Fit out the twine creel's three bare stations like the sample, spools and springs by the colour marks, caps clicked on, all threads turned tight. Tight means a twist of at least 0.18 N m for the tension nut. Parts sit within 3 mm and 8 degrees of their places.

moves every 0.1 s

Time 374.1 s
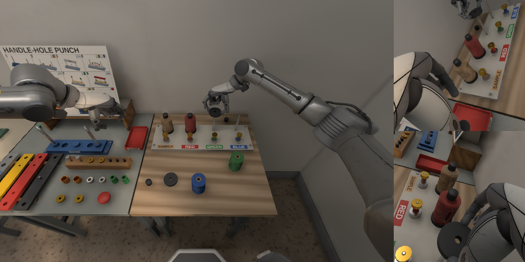C548 R521630393493598480406500534032t514517625i517582625m507548567r488546560e596584323 L425610353500600500429500430024t515477622i517421624m507453580r489457571e355529272 E500548

R500501499
R500502499
R500504499
R501504499
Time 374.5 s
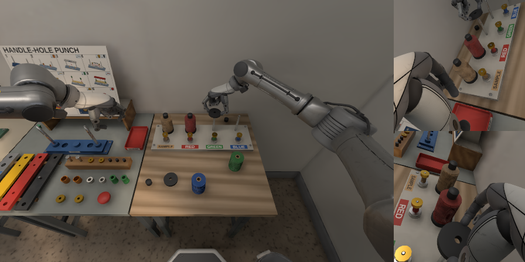C548 R520632393493598480406500534032t514517625i517582624m507548567r488546560e596585323 L425610353500600500429500430024t515477622i517421624m507453580r489457571e355529272 E500548

R501505499
R501506499
R501510499496500501500
R501513500489500504500
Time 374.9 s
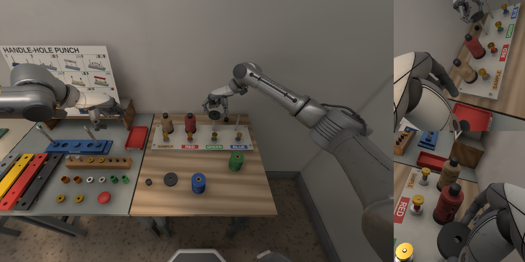C548 R520636393492597476406500534032t514517625i517582624m507548567r488546560e594586323 L425610354500600500429500430024t515477622i517421624m507453580r489457571e355529272 E500548

R501515500488500504500
R500514500
R500517499498500501500
R501523498
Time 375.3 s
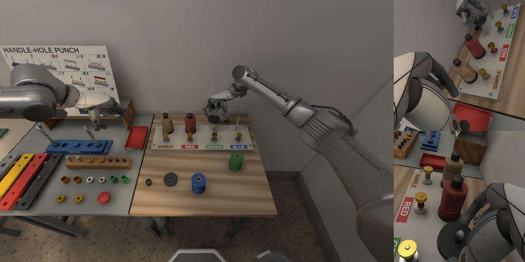C548 R520641393488594468406500534032t514516625i517582624m507548567r488546560e588588324 L425610353500600500429500430024t515477622i517421624m507453580r489457571e355529272 E500548

R501529498
R501532499
R501531499
R500525498
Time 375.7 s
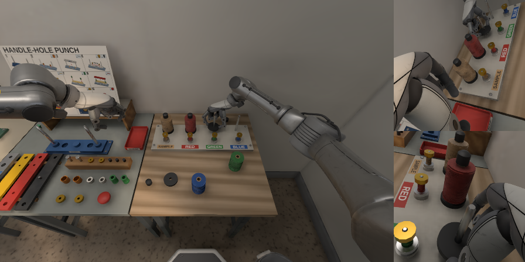C548 R520656393488594467406500534032t514517625i517582624m507548567r488546560e583593323 L425610353500600500429500430024t515477622i517421624m507453580r489457571e355529272 E500548

R501517498
R501510498
R501505499t500504500i500498500
R501500499t500499500i500499500
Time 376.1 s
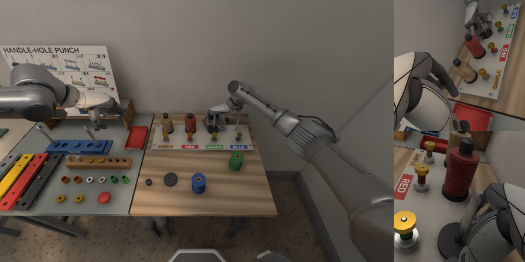C548 R520659393488594467406500534033t514517625i517582625m507548567r488546560e581595323 L425610354500600500429500430024t515477622i517421624m507453580r489457571e355529272 E500548

R501497499t500499501i500500501
R501496499t500499501i500501501e499495502
R501496499t500500501i500501501
Rt500499502i500501502
